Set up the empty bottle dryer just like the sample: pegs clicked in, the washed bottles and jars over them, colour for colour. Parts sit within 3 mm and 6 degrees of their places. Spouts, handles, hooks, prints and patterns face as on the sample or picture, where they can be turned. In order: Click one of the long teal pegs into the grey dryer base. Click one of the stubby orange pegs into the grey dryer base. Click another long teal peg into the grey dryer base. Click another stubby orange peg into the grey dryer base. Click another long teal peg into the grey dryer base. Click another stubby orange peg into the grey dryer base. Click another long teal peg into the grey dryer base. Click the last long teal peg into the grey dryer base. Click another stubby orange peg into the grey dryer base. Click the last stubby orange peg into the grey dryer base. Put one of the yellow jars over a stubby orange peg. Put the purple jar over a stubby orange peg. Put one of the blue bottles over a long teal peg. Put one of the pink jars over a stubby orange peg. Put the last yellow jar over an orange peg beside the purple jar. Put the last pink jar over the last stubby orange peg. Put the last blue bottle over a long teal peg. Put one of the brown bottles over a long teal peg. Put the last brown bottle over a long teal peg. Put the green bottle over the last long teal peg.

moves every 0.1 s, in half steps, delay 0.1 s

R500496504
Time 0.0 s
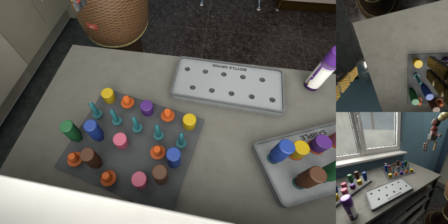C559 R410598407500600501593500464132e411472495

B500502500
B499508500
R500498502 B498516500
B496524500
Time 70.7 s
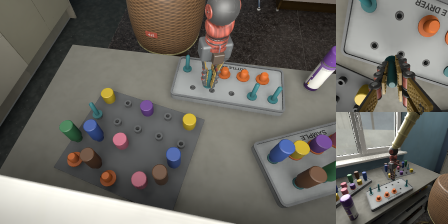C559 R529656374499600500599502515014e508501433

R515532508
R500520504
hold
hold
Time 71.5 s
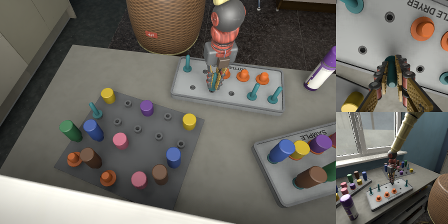C559 R531661375499600500599501516014e510504431

hold
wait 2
R498500502
R498504504
R498506504
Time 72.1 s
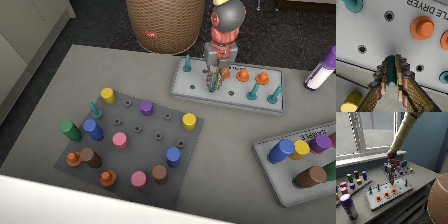C559 R531661375499600500599501516014e510504430

R500504502
R500502502
R498502504
R498504504
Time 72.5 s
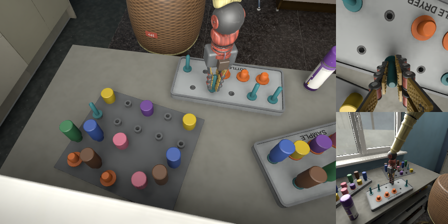C559 R531663375499600500599501516014e510505430

R498506504
R500514502
R498522504
R497526506
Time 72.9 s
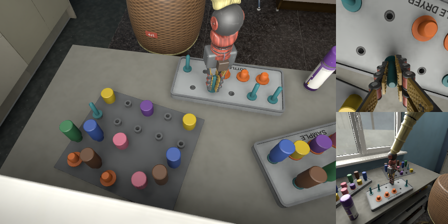C559 R531664375500600500599501516014e511507428

R497524506502500500500
R495526505
R495532507
R495534509
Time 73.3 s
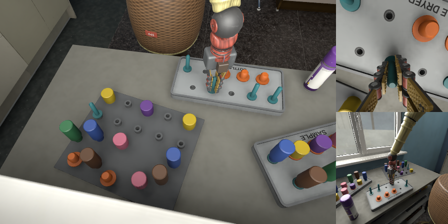C559 R531666375500600501599500516014e511508427

R495536509
R495536509
hold
R495516505
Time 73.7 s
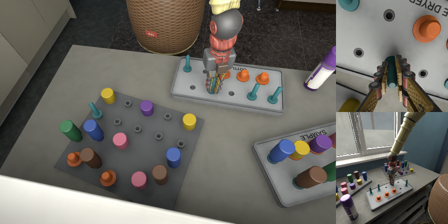C559 R531667375500600500599500516014e511508427

R498504502500500500500
R498502502
hold
R498502502498500500500
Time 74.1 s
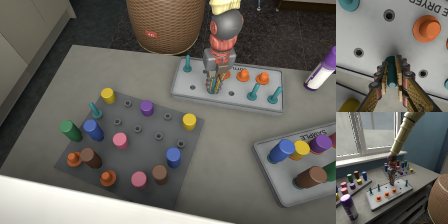C559 R531667375500600501599500516014e511508427

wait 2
R498498502498500500513
R498496502
hold
R498492502
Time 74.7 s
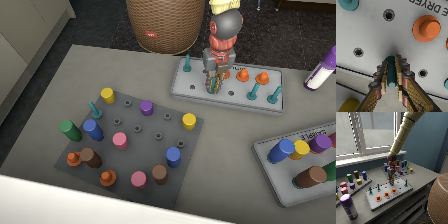C559 R531666375500600500599500516015e511508427

R498474504
R500450504
R500416504
R496398503
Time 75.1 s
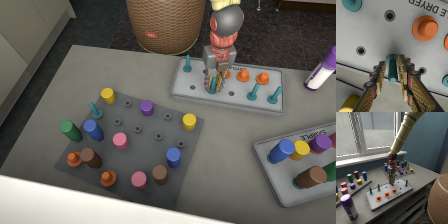C559 R531660375500600500599500516027e509502432

R482392498
R461402493502500500503
R429428485
R404456480
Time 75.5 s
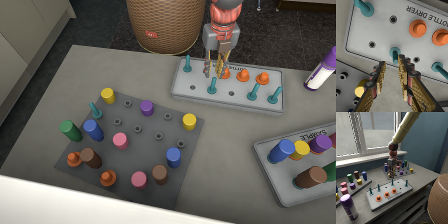C559 R526640374500600500599500516027e501491442

R388480476
R386492474
R386498476
R386500476
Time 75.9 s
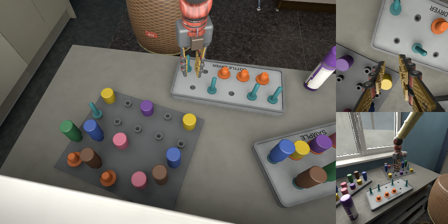C559 R504636369501600500599499516030e491490440

R386502476
R386504478
R384504478
R384502476
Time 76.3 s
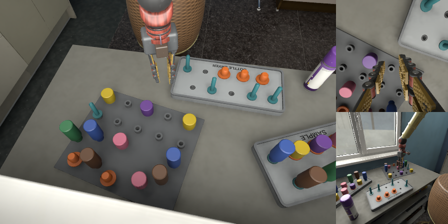C559 R481637364501600501599499516030e481492437

R384502476
R386500474498500504500
R386502476
R386502476
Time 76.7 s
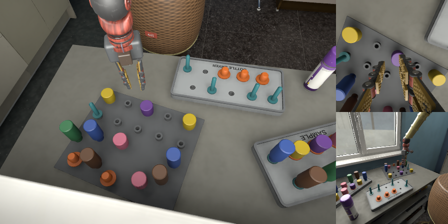C559 R458638358501600500599499516030e470496433

R386504476
R388504476
R398510480
R411516483
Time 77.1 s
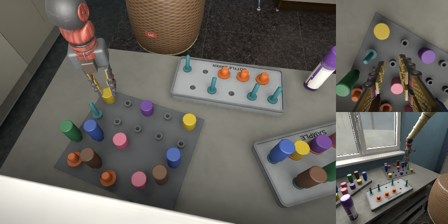C559 R435639353501600500599499516030e459501429

R439522491
R463520493
R484512498
hold
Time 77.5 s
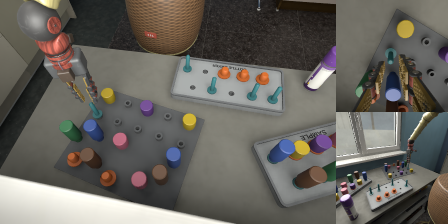C559 R424644351500600500599500516030e454506426

hold
hold
R500522500
R500548498
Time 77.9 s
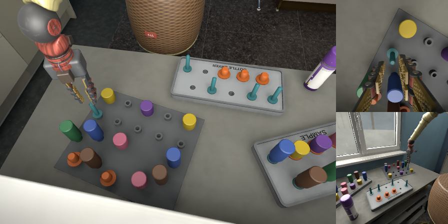C559 R423644351500600500599500516030e454506425

R502570500
R500570500500500500500
R500564504
R500548504498500500479
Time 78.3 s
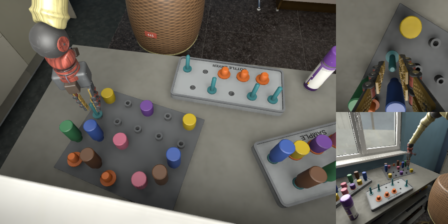C559 R424659350500600500599500516030e452515419

R500532504
R500522504
hold
hold
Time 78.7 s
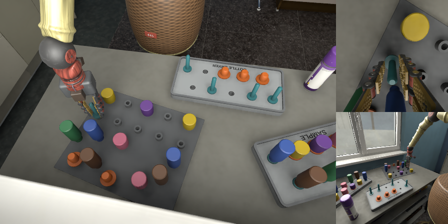C559 R424666350500600500599500516029e451518417

hold
hold
hold
hold
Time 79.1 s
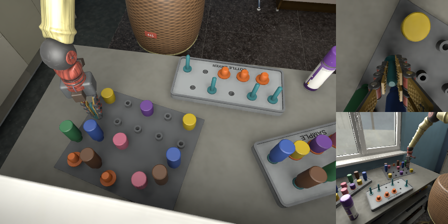C559 R424666350500600500599500516014e451518417

R500498502500500500494
hold
hold
R500474504500500500504
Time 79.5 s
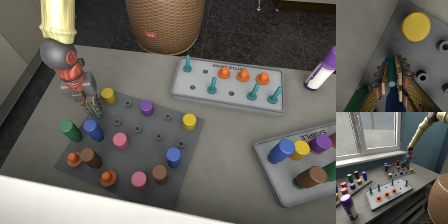C559 R424666350500600500599500516014e451518417

R503448504
R523426511
R552428520
R579444530
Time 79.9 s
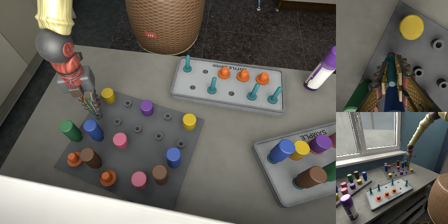C559 R427656351500600499599500516014e456509423

R595466534502498500500
R602488536
R605496535500498498500
R604500537
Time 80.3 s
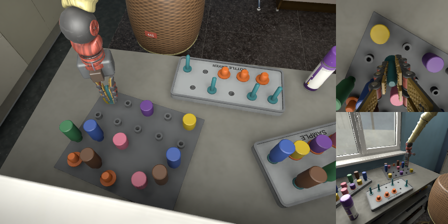C559 R446650358499600500599501517014e467502428

R602500538500498498500
R602500536
R604502537
R604502537500498498500
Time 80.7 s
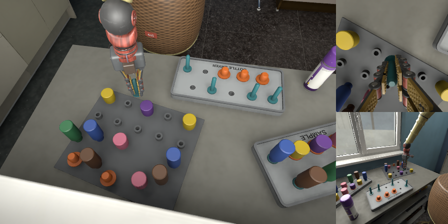C559 R468651364499600500598501518014e478499431

R604500537
R604500537
R604502539
R602504536500498496500
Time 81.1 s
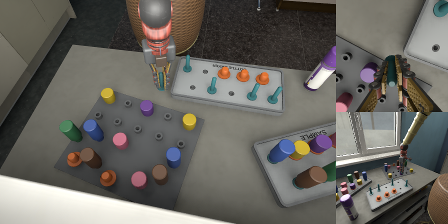C559 R489652371498600500598502519014e489497434

R601508534
R589518531
R571526527
R542532517
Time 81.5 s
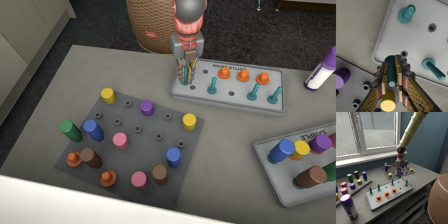C559 R509655378499600500598501519014e498498435

R515532508
R500520500
hold
hold
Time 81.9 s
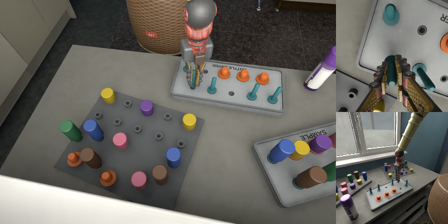C559 R513660379500600500598500519014e500501432

hold
hold
hold
R498500502
